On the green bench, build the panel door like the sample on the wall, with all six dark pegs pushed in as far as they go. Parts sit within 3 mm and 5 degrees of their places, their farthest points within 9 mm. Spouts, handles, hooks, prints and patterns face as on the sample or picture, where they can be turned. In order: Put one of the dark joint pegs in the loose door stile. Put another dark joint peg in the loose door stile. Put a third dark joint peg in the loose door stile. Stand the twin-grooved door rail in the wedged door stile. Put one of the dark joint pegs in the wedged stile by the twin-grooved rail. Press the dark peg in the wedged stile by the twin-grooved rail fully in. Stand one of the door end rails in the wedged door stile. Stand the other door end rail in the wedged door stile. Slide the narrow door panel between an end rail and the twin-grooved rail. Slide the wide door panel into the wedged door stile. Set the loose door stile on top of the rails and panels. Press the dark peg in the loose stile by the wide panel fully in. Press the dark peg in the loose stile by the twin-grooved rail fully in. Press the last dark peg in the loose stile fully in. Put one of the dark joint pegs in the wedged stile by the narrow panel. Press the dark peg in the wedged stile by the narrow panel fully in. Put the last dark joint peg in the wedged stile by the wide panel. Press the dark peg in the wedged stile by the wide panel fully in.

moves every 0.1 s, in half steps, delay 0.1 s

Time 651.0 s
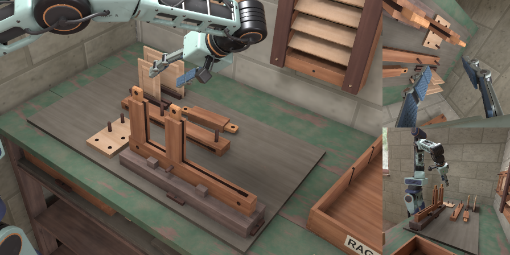C539 R492647479444573539417452470067e449577427

R528530536498474471500
R527530535496474472500
R528532536496474472500
R527536537493474472500
R525538539492474471500
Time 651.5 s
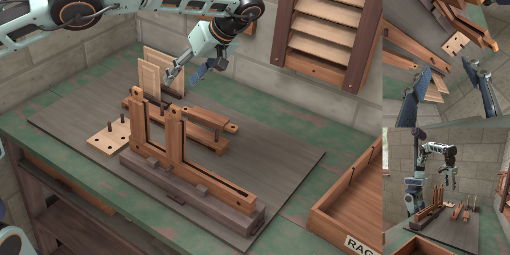C539 R499654488455586525417471452067e450580437

R525540541491474472500
R525542541491476472500
R526546543491478472500
R523548543489476470500
R522550547489478470500
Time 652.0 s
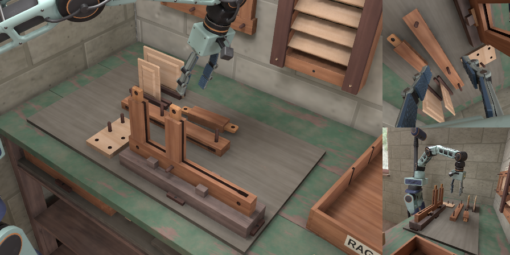C539 R506667500478597506427488433067e448583452

R520552548486478470500
R520554548486480470500
R520556548485482468500
R518558549485482468500
R516560549485482468500
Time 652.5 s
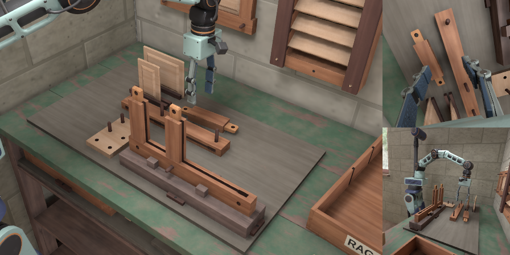C539 R512683514506599491439497421067e443586468

R513558546486486470500
R511552543488488471500
R509538531491492479500
R506524521494494487500
R505510509
